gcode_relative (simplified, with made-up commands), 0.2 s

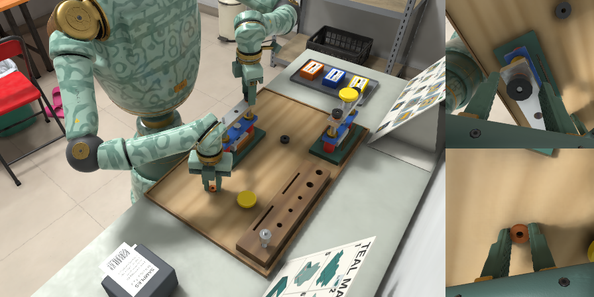R 433 -198 22, 0 -1 -100, 87 50 0, 23. L 386 45 171, 0 0 -100, 78 -63 0, 50. Base. Camera 870 -676 822, -45 54 -71, 79 61 -4

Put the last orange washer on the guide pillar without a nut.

T1 G91 G1 X-1.0 Y0.5 Z18.0 A0.0 B0.0 C0.0 S0.7
T2 G91 G1 X1.4 Y1.1 Z9.5 A0.0 B0.0 C4.5 S49.7
